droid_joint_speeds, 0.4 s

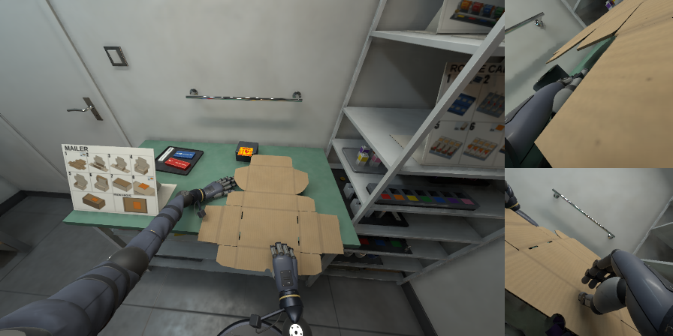R joints -26 13 -36 109 -105 -29 103, 389 -50 809, 75 12 -65, 64 10 76, 13, tips 15 32 125, 21 61 125, 4 61 125, -12 61 122, -28 63 109. L joints 33 21 -25 47 104 -41 -91, 671 192 751, 37 -32 -87, -58 65 -49, 29, tips 57 -104 74, 27 -141 100, 4 -153 102, -18 -145 98, -39 -121 88. Torso joints 722. Base. Head 5 42. Camera 134 7 1441, 74 6 -67, 9 -100 0

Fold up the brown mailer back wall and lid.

[0.00, 0.00, 0.01, 0.00, 0.01, 0.01, -0.01, 0.87, 0.000, 0.000, 0.000, 0.000, 0.000, 0.000, 0.000, 0.000, 0.000, 0.000, 0.000, 0.000, 0.000, 0.000, 0.000, 0.11, -0.25, -0.24, -0.08, -0.09, 0.29, 0.11, 0.71, -0.005, 0.000, 0.000, 0.000, 0.000, 0.000, 0.000, 0.000, 0.000, 0.000, 0.000, 0.000, 0.000, 0.000, 0.000, 0.000, 0.000, 0.000, 0.000, 0.00, 0.00]
